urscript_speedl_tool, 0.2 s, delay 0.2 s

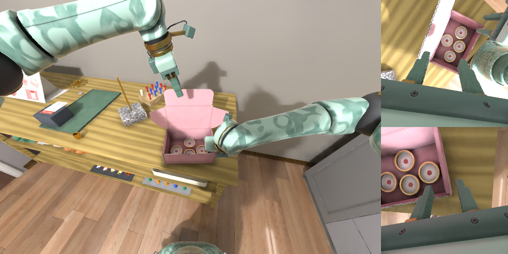R 103 435 303, -1 88 47, 100 1 1, 40. L -42 215 389, 26 95 15, 21 9 -97, 50. Base. Head 0 46. Camera 549, 0 72 69, 100 0 0

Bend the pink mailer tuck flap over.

speedl(in_tool([0.000, 0.000, 0.000, 0.00, 0.00, 0.00]), a=5) # right
rq_move(162) # right
speedl(in_tool([-0.006, -0.077, 0.019, -0.02, 0.15, 0.34]), a=5) # left
rq_move(139) # left
set_base([0.000, 0.000, 0.00])
set_head([0.00, 0.00])
